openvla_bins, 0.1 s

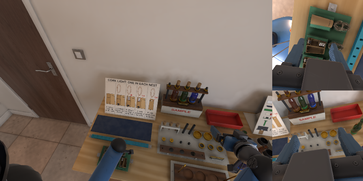R 399 183 600, 15 -19 97, 98 13 -12, 94. L -148 410 811, -28 63 72, 13 -72 68, 62. Base. Camera 946, 0 -68 -73

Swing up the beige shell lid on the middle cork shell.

128 128 128 128 128 128 255 137 131 129 131 116 138 167 128 128 128
